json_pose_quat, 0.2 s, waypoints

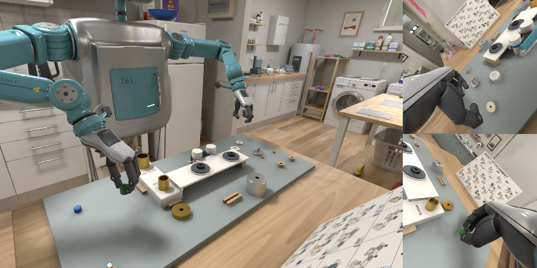R 480 -253 119, 4 1 -100, 95 30 4, 14, tips 16 33 125, 24 62 125, 7 62 126. L 397 341 121, 1 0 -100, -96 26 -1, 26, tips 16 -19 106, 16 -75 108, 6 -44 74. Base. Camera 898 -439 436, -63 67 -39, 71 70 5
{"right": {"position": [0.480, -0.253, 0.119], "rotation": [0.012, 0.592, 0.806, 0.014], "gripper": 0.014, "thumb": [0.016, 0.033, 0.125], "index": [0.024, 0.062, 0.125], "middle": [0.007, 0.062, 0.126]}, "left": {"position": [0.397, 0.341, 0.121], "rotation": [0.003, -0.607, 0.794, -0.006], "gripper": 0.026, "thumb": [0.016, -0.019, 0.106], "index": [0.016, -0.075, 0.108], "middle": [0.006, -0.044, 0.074]}, "base": [0.000, 0.000, 0.000]}

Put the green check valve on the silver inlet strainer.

{"right": {"position": [0.478, -0.204, 0.125], "rotation": [0.010, 0.585, 0.811, 0.016], "gripper": 0.001, "thumb": [0.017, 0.044, 0.121], "index": [0.023, 0.056, 0.124], "middle": [0.006, 0.057, 0.123]}, "left": {"middle": [0.006, -0.044, 0.073]}}
